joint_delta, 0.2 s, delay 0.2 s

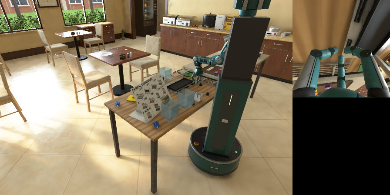R joints -57 14 72 4 -112 17, 286 289 813, 22 11 -97, 72 65 24, 20, tips 0 -18 153, 16 9 152, -16 9 153. Torso joints 798. Base. Camera -1500 270 1613, 82 27 -51, 31 -95 -2

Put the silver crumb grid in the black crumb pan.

R547520464247504156501i500499500m500500500 B500500500
